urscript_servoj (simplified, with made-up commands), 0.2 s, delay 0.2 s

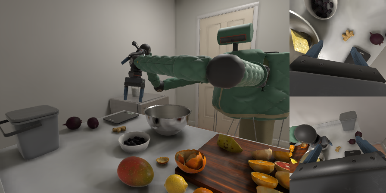R joints 72 22 -43 107 -117 69 17, 813 86 1299, 52 75 -42, 82 -58 -2, 110. L joints 100 51 -91 107 83 -98 -63, 790 293 1089, 17 20 -97, 89 -46 6, 89. Torso joints 637. Camera 712 1186 1283, 1 -98 -20, -100 0 -5
right: servoj([1.2639, 0.3856, -0.7488, 1.8744, -2.0347, 1.2105, 0.2978])
right: rq_move(0)
left: servoj([1.7479, 0.8916, -1.5872, 1.8615, 1.4497, -1.7190, -1.0930])
left: rq_move(49)
set_torso([0.637])

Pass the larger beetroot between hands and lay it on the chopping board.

right: servoj([1.2648, 0.3842, -0.7494, 1.8750, -2.0354, 1.2112, 0.2995])
left: servoj([1.7414, 0.7615, -1.6263, 1.6538, 1.3189, -1.6238, -1.3559])
